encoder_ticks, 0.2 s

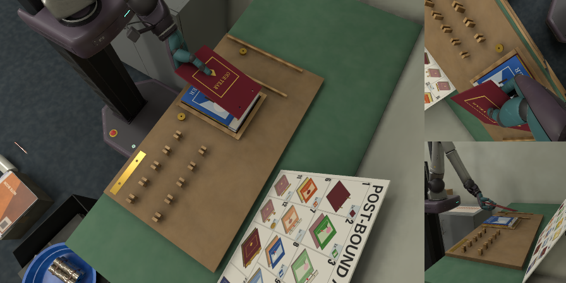R joints 19 26 33 138 43 -35 122, 495 24 151, 98 11 -17, -12 -31 -94, 0, tips 15 38 124, 22 53 126, 4 53 124, -13 52 121, -28 50 109. Torso joints 717. Base. Camera 741 -293 702, -21 27 -94, 84 53 -4
2266,2338,2422,3622,2533,1649,3437,0,15,38,124,22,53,126,4,53,124,-13,52,121,-28,50,109,717,0,0,2048

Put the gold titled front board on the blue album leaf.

2395,2479,2482,3621,2302,1613,3620,0,16,52,119,21,45,123,4,52,124,-12,50,121,-27,49,109,717,0,0,2048
